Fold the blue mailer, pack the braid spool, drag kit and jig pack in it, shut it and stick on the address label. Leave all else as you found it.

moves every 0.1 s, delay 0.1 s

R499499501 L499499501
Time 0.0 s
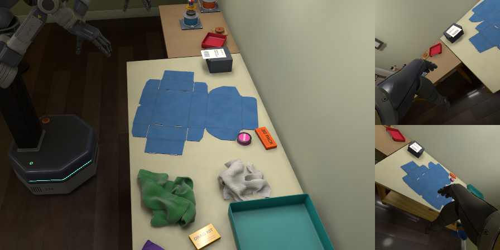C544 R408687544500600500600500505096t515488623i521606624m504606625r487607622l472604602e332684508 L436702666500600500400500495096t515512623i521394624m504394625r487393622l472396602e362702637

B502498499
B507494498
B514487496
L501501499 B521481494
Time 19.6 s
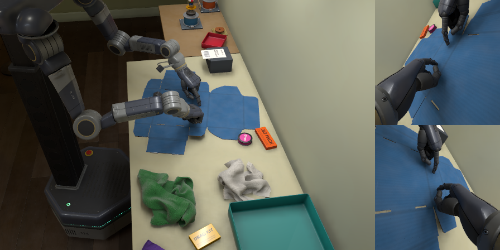C544 R501753512502600501566498575000t532578594i529610621m505540564r490538559l478538554e412716474 L501757560503600497422504562000t533422595i529391621m506460564r490462559l478463554e418724622

R489458476 L461484507502508501500i500498500e478507503
R479462472499499500500 L450493509501509501500i499493498
R470471471499498501500e486497484 L447498509500510501500i499493498
R462488473500496501500 L448501509500510501500
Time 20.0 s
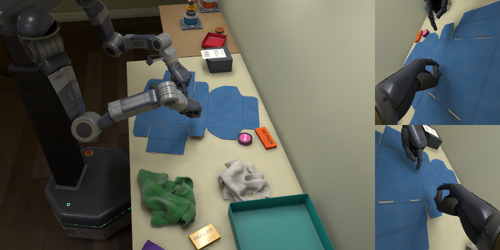C544 R497737502501600500565500576000t532578594i529610621m505540564r490538559l478538554e411714468 L487751562501600500428501569000t533422595i530395623m506460564r490462559l478463554e409727622

R455501477501495501500 L449501509501510500500
R451508480500494501500 L448501508501510500500
R450510481500494500500 L449501508500509501500i500499500
R450513482500495500500 L455501508500508501500
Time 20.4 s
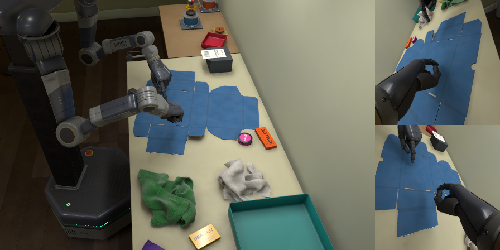C544 R479735491500600500560500580000t532578594i529610621m505540564r490538559l478538554e398719467 L465751566501600500439501579000t533422595i529391622m506460564r490462559l478463554e382729605

R451516484500495501500 L464501508501507500500
R453520486500495501500 L479501505
R455523487500496501500
R461522490499497501500 L500501502500501501500
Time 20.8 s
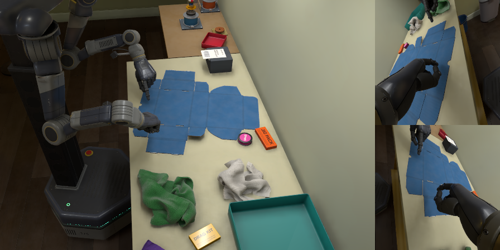C544 R458741483501600500555499584000t532578594i529610621m505540564r490538559l478538554e382726479 L450752568501600500447501585000t533422595i529390622m506460564r490462559l478463554e366724591

R469518493499497501500
R482511497 L499500501
R493504500500499501500
hold
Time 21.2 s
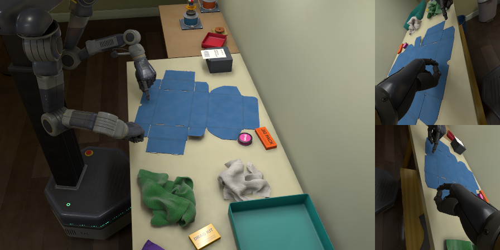C544 R445749480501600499552500586000t532578594i529610621m505540564r490538559l478538554e377729492 L450752568500600500447500585000t533422595i529390622m506460564r490462559l478463554e367724592

hold
hold
hold
R498500501
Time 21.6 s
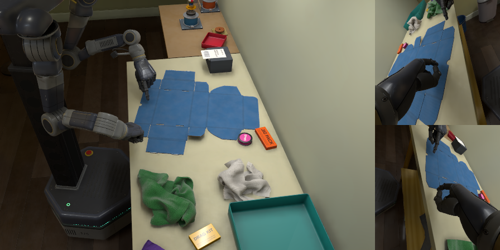C544 R444749480500600500551500586000t532578594i529610621m505540564r490538559l478538554e377729492 L450752568500600500447500585000t533422595i529390622m506460564r490462559l478463554e367724592

hold
hold
hold
R500508503 L500509501
R501516505 L501519502500499500500
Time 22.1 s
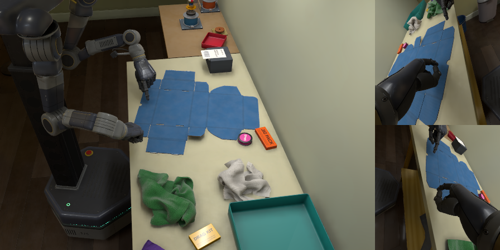C544 R444749480500600500551500586000t532578594i529610621m505540564r490538559l478538554e377729493 L450752568500600500447500585000t533422595i529390622m506460564r490462559l478463554e367724591

R501518505 L501522503
R501516505 L500519503
R502511507 L499518502i498502500
R503506508 Li497504501
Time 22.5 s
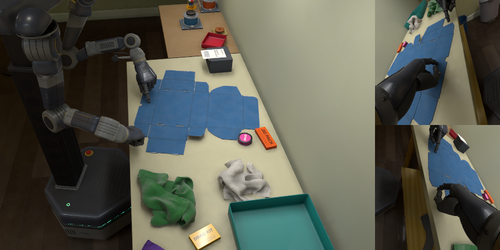C544 R444756482500600500551500586000t532578594i529610621m505540564r490538559l478538554e376730498 L450757569502600497447504585000t533422595i531387620m506460564r490462559l478463554e365723590

R503503508 Li497505502
R503503509 Li496508503
R502503508 Li496508504
R502503506499499501500i502507498 Li496508504
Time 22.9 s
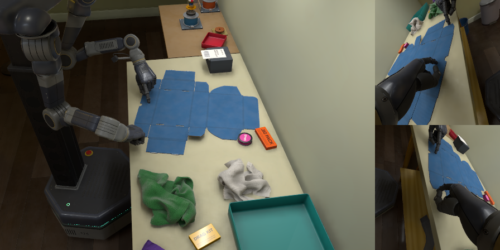C544 R445756485501600501552499586000t532578594i527604623m505540564r490538559l478538554e376730501 L450758569503600494447507585000t533422595i531386619m506460564r490462559l478463554e364722589

R502501505i503508498 Li496509504
R502500504500499501500i504509497 L501513500i496507503
R502499504505499498500i505509497 Li496508503
R501499504510499494500i505512496
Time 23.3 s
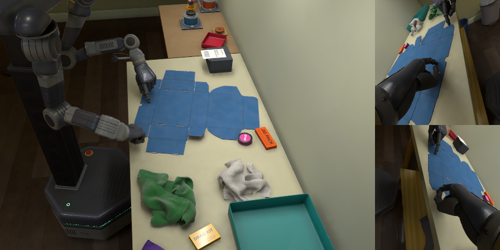C544 R445756486501600501552498586000t532578594i526602624m505540564r490538559l478538554e376730501 L450758569503600494447507585000t533422595i530387620m506460564r490462559l478463554e364722589

R501499505514499492500i506515495 Li496508503
R501500506516499491500i506517494
R502500509517499491500 Li495508504
R503501512516498491500i507520492
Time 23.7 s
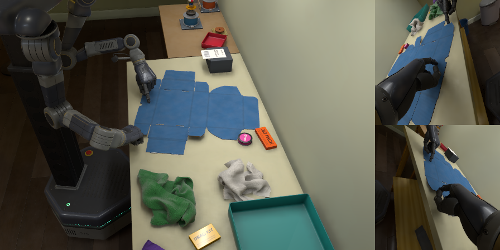C544 R445756486512597519551477583000t532578594i527600625m505540564r490538559l478538554e377730503 L450758569503600493447507585000t533422595i530388620m506460564r490462559l478463554e364722589

R503502515515498491500i507522491 Li495509504
R504503518513499492500i508523490
R504495516505500497500i503510494 Li498510504
R503487518496499503500i501505498
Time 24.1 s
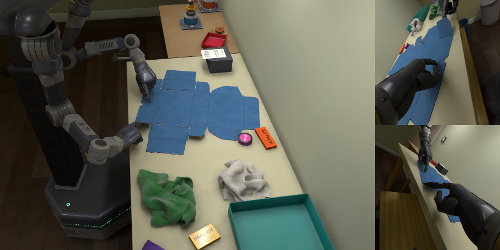C544 R446756492525588540545453576000t532578594i533618617m505540564r490538559l478538554e377730506 L450758569503600493447507585000t533422595i528387620m506460564r490462559l478463554e364722589

R503482525489499507500i500501500
R504480532486500509500i499500500 Li498510504
R505486536485500509500i499501500
R505496537485500509500i499502499
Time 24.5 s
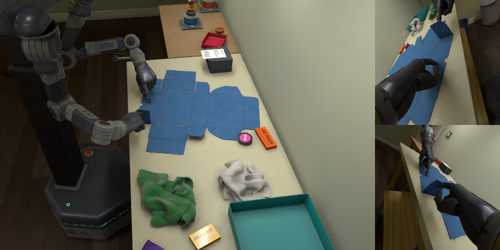C544 R447749502517594528548467581000t532578594i533620617m505540564r490538559l478538554e377729514 L451758569503600494447507585000t533422595i528387621m506460564r490462559l478463554e364722589

R505507534486500509500i498500500e493496518 Li498511504
R505515527488500507500i498497502e493496515
R504518517491500505500i498496502e494497511
R503515509494500503500i498496502e496498506 L499511500i498512504e502501500
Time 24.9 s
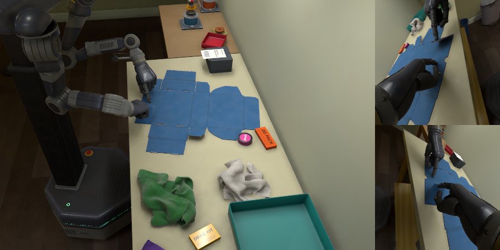C544 R448751516505600508551491586000t532578594i531621617m505540564r490538559l478538554e373727521 L451758569503600494447507584000t533422595i529387621m506460564r490462559l478463554e364722589

R502497499497500502500i498493503 L500499500
R502476490498501502500 L504487499507499504500
R502463481498501501500i499493502 L520482497506496502500i498512503
R503460475i499494502 L536485494503493501500i500502500
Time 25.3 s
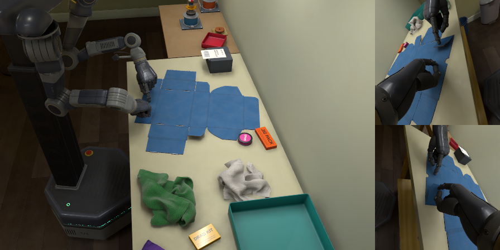C544 R449750516501600501551498586000t532578594i529614620m505540564r490538559l478538554e374729516 L452755569501600497446503584000t533422595i527396624m506460564r490462559l478463554e366724590

R509465469499500501500i500497501 L545492493501491501500i502493498
R519472466500501501500i501500500e521485416 L549498493501490500500i502491497
R531486467501502500500e523481437 L550501492500490500500i501493498
R539499470501503500500 L550500492499491500500
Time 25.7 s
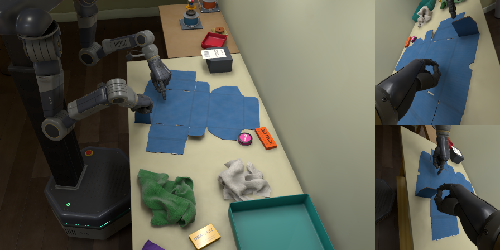C544 R454735503500600499552501585000t532578594i528609621m505540564r490538559l478538554e381727481 L470752566500600501436499577000t533422595i528393623m506460564r490462559l478463554e389730611

R543506472500504499500 L550499492499491499500
R543508472500504499500 L549499491499490499500
R543511473500505499500 L543499492499491499500
R542515474500505499500 L534498493499493499500
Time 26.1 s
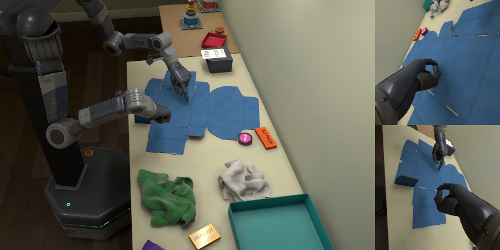C544 R472736491499600500556500583000t532578594i529609621m505540564r490538559l478538554e392719466 L492752563499600501426499567000t533422595i528390622m506460564r490462559l478463554e414724624

R541520476500505499500 L518499496
R539522479500505499500 L505499499
R534521483499505499500
R527518486499504499500
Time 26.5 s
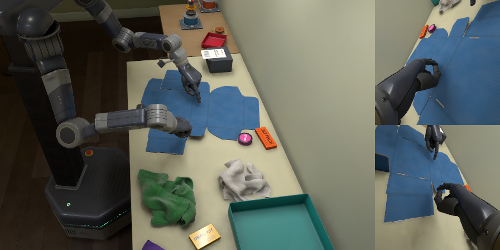C544 R491744480499600501562500578000t532578594i529610621m505540564r490538559l478538554e403713461 L502752561500600501422499563000t533422595i528390622m506460564r490462559l478463554e423721624

R514511492
R503504498
hold
hold
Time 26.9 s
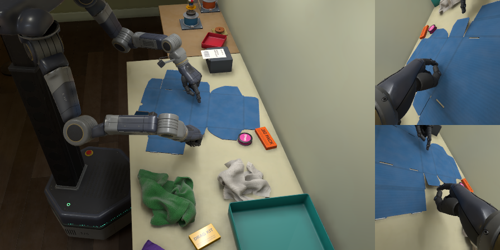C544 R498749476499600500565500576000t532578594i529610621m505540564r490538559l478538554e409710461 L502752561500600500422500563000t533422595i528390622m506460564r490462559l478463554e423721624

hold
hold
L499501501
hold
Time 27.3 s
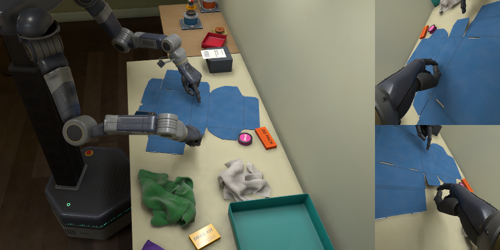C544 R498749476500600500565500576000t532578594i529610621m505540564r490538559l478538554e408710461 L502752561500600500422500563000t533422595i528390622m506460564r490462559l478463554e423721624

hold
hold
R499508502500501500500 L500509500
R499517503 L501519501
R499519503500501500500 L501522501
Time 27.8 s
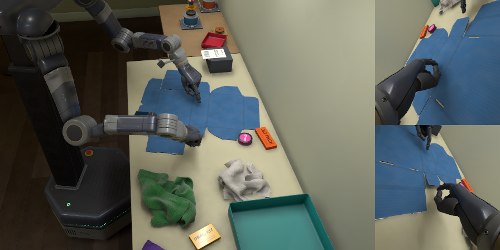C544 R498750476500600500566500575000t532578594i529610621m505540564r490538559l478538554e408711462 L502753561500600500422500563000t533422595i528390622m506460564r490462559l478463554e422721624

R500516504 L501519501500501500500i500499499
R500511506 L499519501
R502506508 Li499502500
R503503509 Li499503501
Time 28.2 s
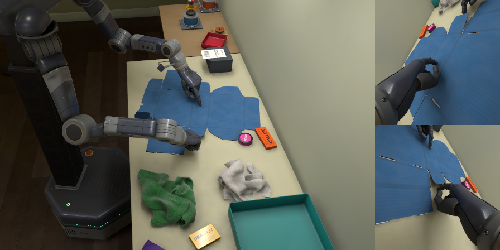C544 R497757479500600500566500575000t532578594i529610621m505540564r490538559l478538554e408713464 L502758561504600497423505563000t533422595i529387620m506460564r490462559l478463554e419723623

R503502509 Li499503502
R502502508 Li499504502
Ri501505499 Li499504502
R502500506 Li500505503
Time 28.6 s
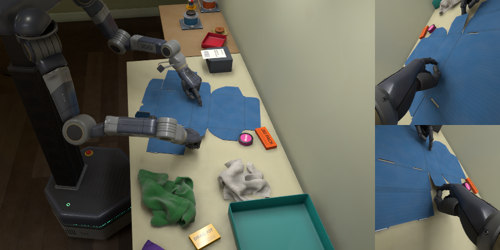C544 R498757481501600501567499574000t532578594i527605623m505540564r490538559l478538554e408713465 L503758561505600496423506563000t533422595i529386619m506460564r490462559l478463554e419723623

R501499505500499500500
R501499505504499496500i503508497 Li499506503
R500500505509500492500i503509496 Li499508503
R500500505512500490500
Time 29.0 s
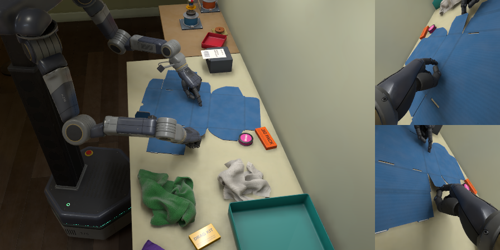C544 R498756481504600503567495575000t532578594i527605624m505540564r490538559l478538554e407714465 L503758561505600495423507563000t533422595i530387620m506460564r490462559l478463554e419723623

R501499503513499488500i502505497 Li498509504
R501500503513500488500i501502499 Li498510504
R501501505514500488500i501500500 Li497511504
R502502507513500488500i500501500 Li497510504
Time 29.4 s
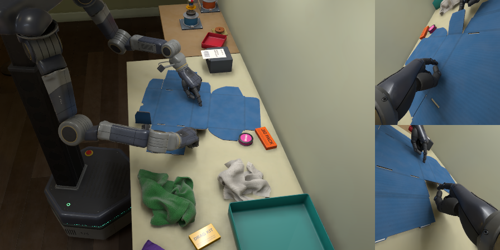C544 R499756484520595522563470571000t532578594i530614620m505540564r490538559l478538554e401719470 L503758561505600495423507563000t533422595i530387620m506460564r490462559l478463554e419723623

R503502510511500490500i500499500 Li497510504
R503495514504500497500i500499500 Li497511504
R503488519496500503500i500498501 Li498510503
R503482527490500508500e502498496
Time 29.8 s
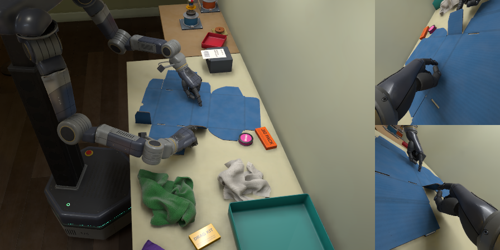C544 R500755489532588536558452566000t532578594i530612620m505540564r490538559l478538554e399721474 L503758561505600495423507563000t533422595i529388621m506460564r490462559l478463554e419723623

R503480533488500512500i500499501 Li498511504
R505486536487500513500 Li497513504
R506495538486500512500
R505507535487500511500i500501499 Li497514504
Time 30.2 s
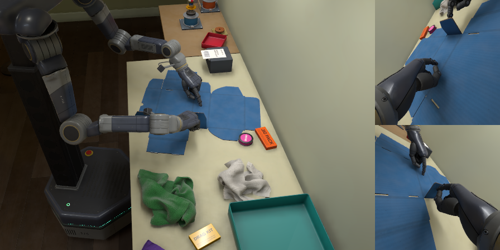C544 R501748501518596520564473572000t532578594i529609622m505540564r490538559l478538554e403719472 L503758561505600495423507563000t533422595i529388620m506460564r490462559l478463554e419723623

R504515528490500509500i500502499
R503518519493500507500i500501499 Li497514504
R502514510495500504500 L497512502
R501497500497500503500 L496501502i497515505e511494503
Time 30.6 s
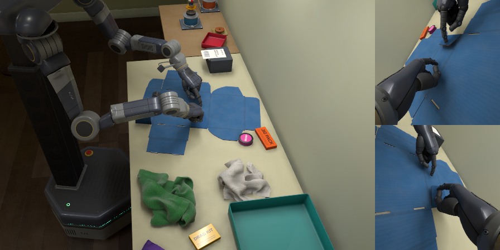C544 R502753513504600504566494575000t532578594i529610621m505540564r490538559l478538554e411716473 L503758561505600495423507563000t533422595i529388620m506460564r490462559l478463554e419723623

R499478492498500502500 L493488502e511494504
R495464484 L478484504e496501502
R490459477499500501500 L461485505i499509502e475510499
R485461470499499501500 L451491506i502493498
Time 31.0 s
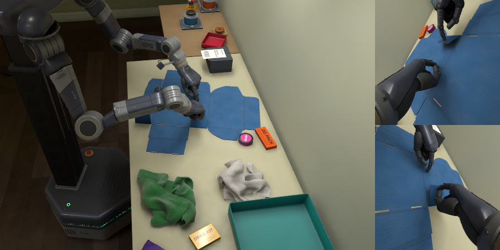C544 R502746510501600501566499575000t532578594i529610621m505540564r490538559l478538554e413714470 L499754561501600499423501564000t533422595i526402625m506460564r490462559l478463554e419723624

R482468465500498500500 L450497506i502490498
R480482460500496500500e488494483 L457500505i502490497
R478496457500494501500e484497484 L466500504i501493497
R476505456500493501500 L480500502
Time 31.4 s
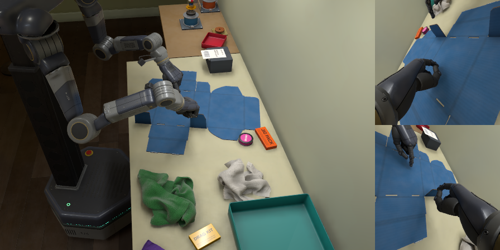C544 R495733495501600500564499577000t532578594i529610621m505540564r490538559l478538554e410711463 L479752564500600500423501563000t533422595i528394623m506460564r490462559l478463554e398729617

R475510457500493500500
R474515461500495500500
R473519463500496501500
R472522465499497501500
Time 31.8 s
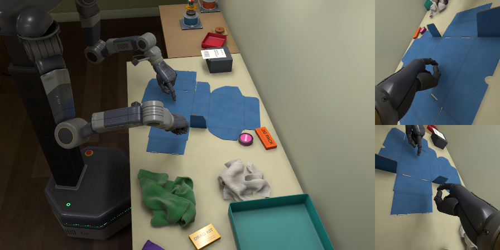C544 R484737476501600500557499582000t532578594i529610621m505540564r490538559l478538554e401713460 L474752564500600500423500563000t533422595i528390621m506460564r490462559l478463554e391730613

R473523467499498500500
R476521471500498500500 L499500501
R481516477500498500500e488500497
R490509488
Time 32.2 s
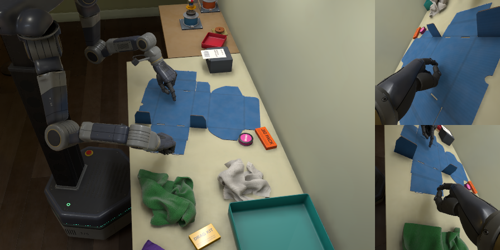C544 R473747461500600500553499585000t532578594i529610621m505540564r490538559l478538554e392715460 L474752564500600500423500564000t533422595i528390621m506460564r490462559l478463554e392730613

R496503496
hold
hold
hold
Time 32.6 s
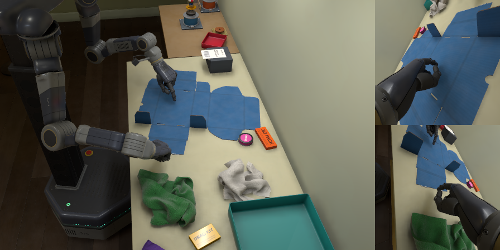C544 R470749458500600500552500585000t532578594i529610621m505540564r490538559l478538554e390715460 L475752564500600500423500563000t533422595i528390621m506460564r490462559l478463554e392730613

hold
R500498501
hold
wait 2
R500508502 L499509501
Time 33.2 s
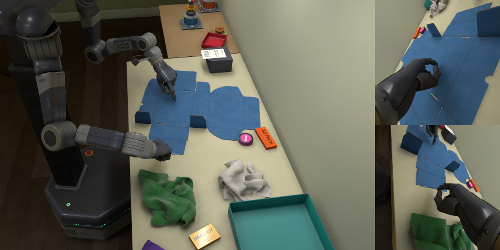C544 R470749458500600500553500585000t532578594i529610621m505540564r490538559l478538554e390715459 L474752564500600500423500563000t533422595i528390621m506460564r490462559l478463554e392730613

R500516503 L500519500
R500518503 L500522500
R501516503 L500519501
R501511506 L499519501i500501501
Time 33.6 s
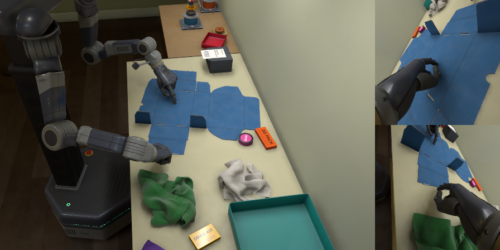C544 R471755459501600500553500585000t532578594i529610621m505540564r490538559l478538554e390716461 L475757564502600498423503564000t533422595i529390621m506460564r490462559l478463554e388730611

R503506508 Li499501501
R504502509 L499514500503500504500i499506503
R503502509i500500501 Li498507504
R502502508i500503499 Li498508504
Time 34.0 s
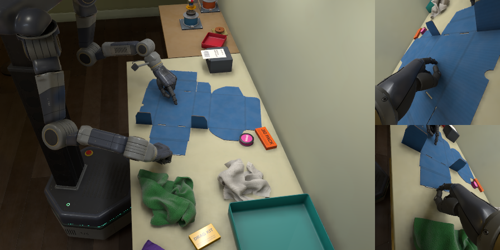C544 R471757461501600500553499585000t532578594i528606622m505540564r490538559l478538554e390717463 L475758564505600495423507563000t533422595i530385619m506460564r490462559l478463554e384730607

R501502507i501506498 Li498507503
R501501505i502506498 Li499509504
R501499504500499501500i503508498 Li499510504
R501497504505499498500i503509497
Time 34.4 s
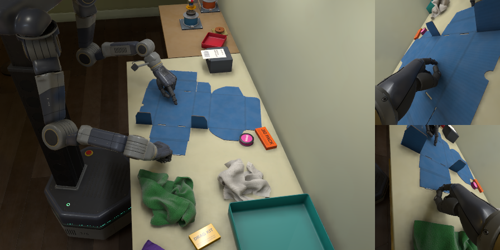C544 R471756462501600501553499585000t532578594i527602624m505540564r490538559l478538554e390718463 L475758564505600495423507563000t533422595i529386620m506460564r490462559l478463554e384730607

R501496503511499494500i504511496 Li498510504
R500494505514499491500i504514495 Li498511504
R501492507515499491500i504516494
R501490509516499491500i505517494 Li498511504
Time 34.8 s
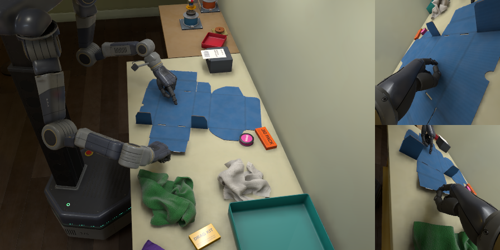C544 R471754463511598516552481583000t532578594i527601624m505540564r490538559l478538554e389719464 L475758563505600495423507563000t533422595i529387620m506460564r490462559l478463554e384730607

R502489512516499491500i505518493
R503489514514499492500i504515494
R503488513511500493500i502509496 Li499512504
R503490514506500496500i501506497 Li498512504
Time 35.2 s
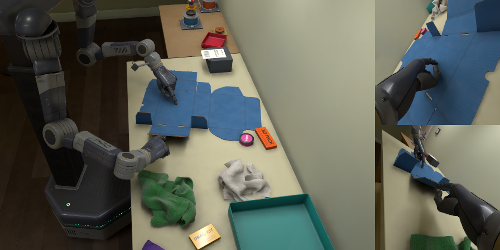C544 R472749468523590537547457577000t532578594i531616618m505540564r490538559l478538554e389720467 L475758564505600495423508563000t533422595i529387620m506460564r490462559l478463554e384730607

R503493518501500499500i501503498e496504506 Li498513504
R504495528495500503500i500499500 Li497514504
R504496538490500506500i499500500 Li497515504
R505495543487500508500i499500500
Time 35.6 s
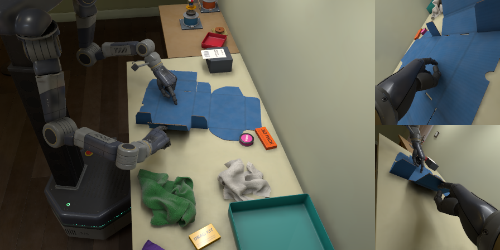C544 R473746478522591535547458578000t532578594i531618618m505540564r490538559l478538554e387722471 L475758563505600495423507563000t533422595i529387620m506460564r490462559l478463554e384730607

R506494543486500509500
R505493538486500509500i500499500
R504492529488500508500i500499501
R502492511491500505500i500498501 Li497517506
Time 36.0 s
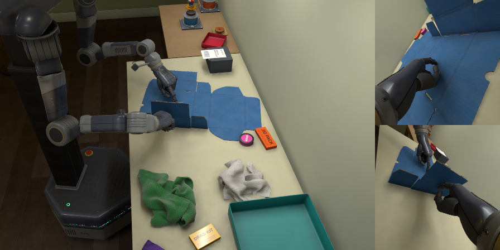C544 R475743494510598516551481584000t532578594i530617618m505540564r490538559l478538554e389724474 L475758563505600495423507563000t533422595i529387619m506460564r490462559l478463554e384730607

R500490493494500503500i500497502 Li497518506
R498480475497500502500i500496502e506488478 Li498516506
R497469463498500502500i500495502 Li497518506
R496463462 Li497519506
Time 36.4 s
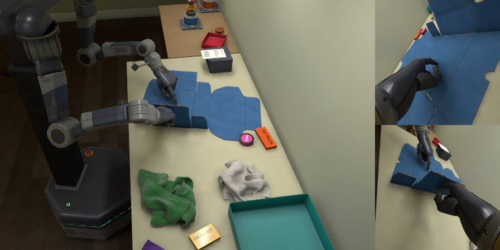C544 R474736488506600508552490585000t532578594i529613621m505540564r490538559l478538554e392721469 L476758563505600494423508563000t533422595i529387620m506460564r490462559l478463554e384730607

R497462469i499496501 L497513502
R499475483i499500500 L495511501
R500491495 L493509499i497519505
L489509495
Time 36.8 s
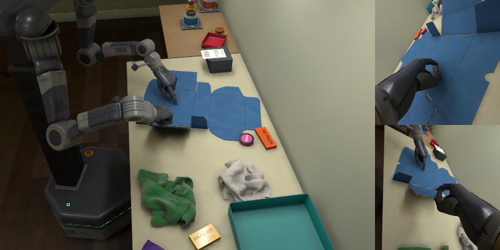C544 R473723477505600508552491585000t532578594i528609622m505540564r490538559l478538554e396714459 L475758563505600495423507563000t533422595i528388621m506460564r490462559l478463554e384730607

L485510492
L481510489i500520505
L480510488i504520505
L483511490i505520505
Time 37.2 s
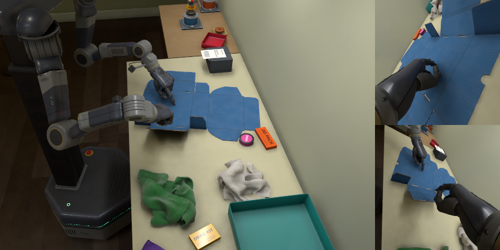C544 R473723478505600507552491585000t532578594i528610622m505540564r490538559l478538554e396714459 L472757560505600496422506562000t533422595i522389621m506460564r490462559l478463554e381729605

L487511493i506520505
L490511496
Li505519505
hold
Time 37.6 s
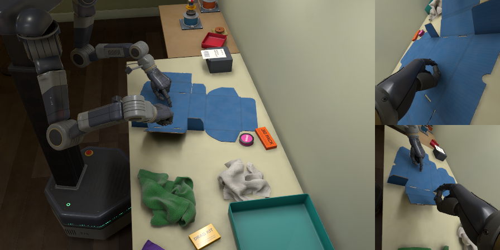C544 R473723477505600507552491585000t532578594i528610622m505540564r490538559l478538554e396714459 L469757558505600496421506562000t533422595i525390621m506460564r490462559l478463554e378729603

L493511498
Li505519504
hold
Li506518504
hold
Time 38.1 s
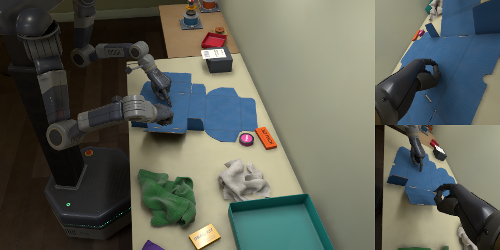C544 R473723477505600507552491585000t532578594i528610622m505540564r490538559l478538554e396714459 L469757558505600496421507561000t533422595i526391622m506460564r490462559l478463554e378729603

R500500500 Li506518504
R500501500 Li504517504
hold
Li503516504
